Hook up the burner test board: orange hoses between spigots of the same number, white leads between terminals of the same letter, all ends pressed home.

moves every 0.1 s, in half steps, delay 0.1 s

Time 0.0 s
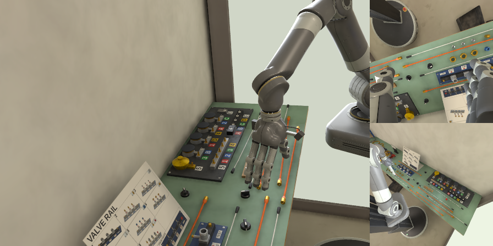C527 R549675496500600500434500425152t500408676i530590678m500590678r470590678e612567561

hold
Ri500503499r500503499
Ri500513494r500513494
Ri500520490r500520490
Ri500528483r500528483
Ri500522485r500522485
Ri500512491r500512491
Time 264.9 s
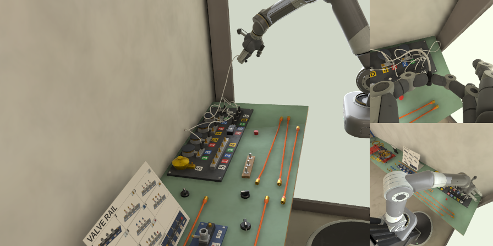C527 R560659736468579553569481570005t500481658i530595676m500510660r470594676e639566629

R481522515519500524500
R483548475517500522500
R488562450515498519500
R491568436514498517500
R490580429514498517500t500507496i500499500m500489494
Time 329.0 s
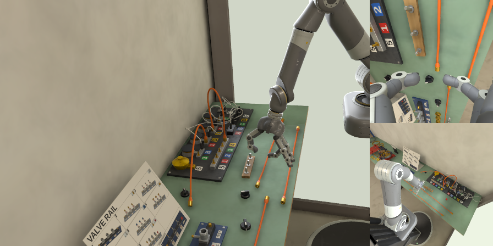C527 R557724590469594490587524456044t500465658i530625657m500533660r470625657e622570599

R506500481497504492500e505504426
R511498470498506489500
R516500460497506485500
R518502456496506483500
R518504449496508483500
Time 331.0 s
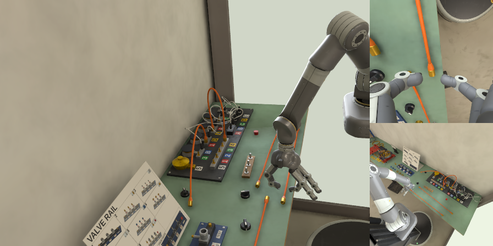C527 R571747550494599485585497448032t500472658i530625657m500527660r470625657e619591549

R497550492498500501500t500502500m500495500e467538491
R498532494t500502500m500495500
R498518497t500503500m500495500
Rt500504500m500495500
Rm500495500
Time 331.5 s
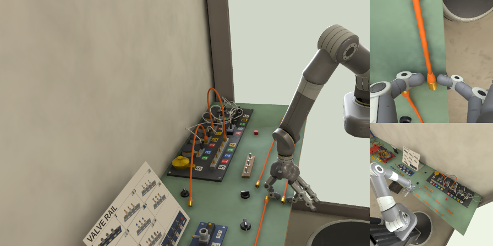C527 R570755549493598484585498448021t500475658i530625657m500520660r470625657e613597547

Rt500503500m500495500
Rt500503500m500495500
Rt500504500m500495500
Rt500499500m500499499
Rt500500499i500497503m500497498r500497503
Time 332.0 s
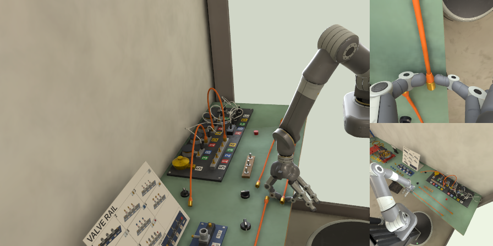C527 R570755549493598484585498448013t500478658i530625657m500515660r470625657e614597547

R503502501497500499500i500493506r500493506
R501498502485500503500t500502500i500493506m500496499
R501494502474500508500i500492506r500493506
R499490503468502510500i500492506r500492506
R500488500466502511500t500503499i500492506m500496498
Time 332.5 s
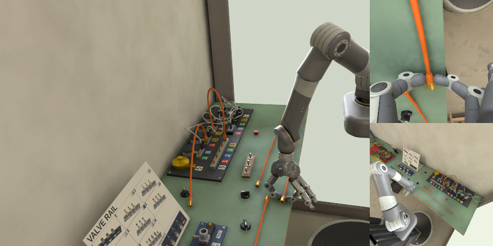C527 R571754549489594468585493448013t500478658i530615665m500514660r470616664e608596556

R500488500465504512500i500492505r500497502
R498490501465504512500r500497502
R498490501465504512500i500496502r500497502
R500490500466504514500
R500490500468504517500
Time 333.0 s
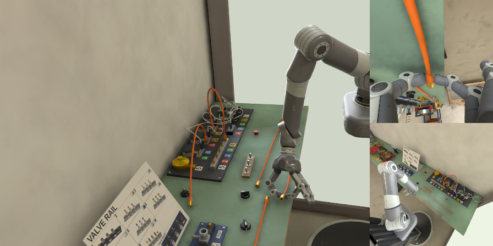C527 R570751548476577441584486448012t500479657i530607670m500514660r470610669e597601568

R501490502471504517500
R501494502479504512500
Ri500499501r500498501
Rt500502500m500497499r500499500
R500500500i500502499
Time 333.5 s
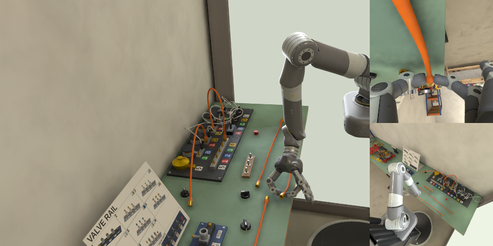C527 R570749548469566431584486448012t500479657i530606671m500514660r470608670e591607575

Ri500503498r500501499
Rr500502499
R500498500t500503499i500503498m500495498r500502499
R502490499t500506497m500490495
R501480502t500510495i500498501m500484491r500498501
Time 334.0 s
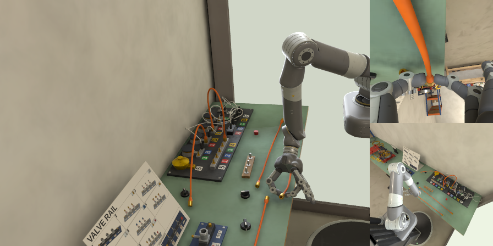C527 R570748548469566431584486448012t500479658i530610668m500514660r470610668e591606575

R499464503t500513493i500493504m500480487r500494504
R498450504502502499500i500492505r500492505
R488438515512502497500i500492505m500479487r500492505
R480430531524504493500i500492504
R474428540534510496500t500514493m500476484r500496502
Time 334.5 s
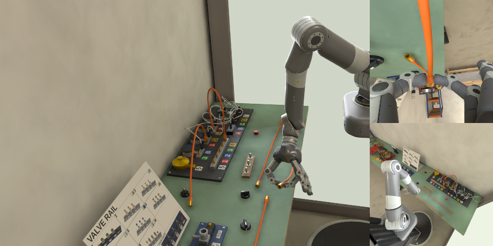C527 R568734552469572438583489445010t500480657i530600674m500513660r470601674e604588576

R471432546543516502500t500517491i500496502m500472481
R468438546549516505500t500520489i500498501m500469477r500498501
R469444543549514505500t500522486i500498501m500465472r500498501e606440481
R471456539544512504500t500524484m500461467r500498501e578464483
R475470531538508503500t500524483m500461466e545478496
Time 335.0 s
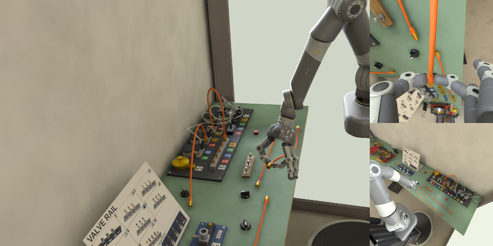C527 R560719564461589476575516436009t500481657i530595676m500513661r470598675e631569572

R478480527534504501500e521486513
R475484524531504503500r500499500e504488534
R473488521525502505500t500523485i500498501m500463469r500498500e487494548
R481492518518500502500t500524484i500499500m500461466e482496548
R488496515516500499500t500522485i500498501m500463469r500497501e484500530
